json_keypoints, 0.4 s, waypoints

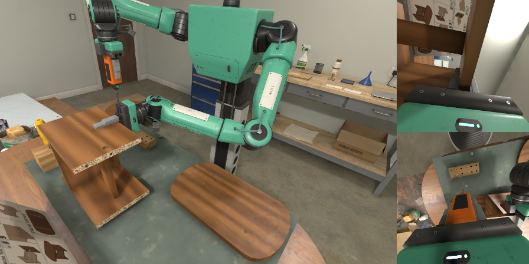R 518 -234 522, -2 0 -100, 9 100 0, 42. L 714 -53 434, 99 -12 -4, 4 -2 100, 16. Base. Camera 987 480 772, -71 -46 -53, -58 81 6
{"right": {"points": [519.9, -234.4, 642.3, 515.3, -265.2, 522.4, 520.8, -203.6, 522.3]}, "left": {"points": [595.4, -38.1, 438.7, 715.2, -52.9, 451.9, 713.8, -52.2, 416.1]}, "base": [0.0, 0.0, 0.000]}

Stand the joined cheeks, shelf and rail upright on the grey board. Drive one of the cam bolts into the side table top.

{"right": {"points": [454.1, -263.5, 604.3, 448.6, -289.5, 484.4, 453.3, -238.0, 484.2]}, "left": {"points": [619.0, 42.7, 456.1, 736.2, 18.0, 467.7, 736.7, 19.1, 447.7]}, "base": [-0.1, 0.2, 0.000]}
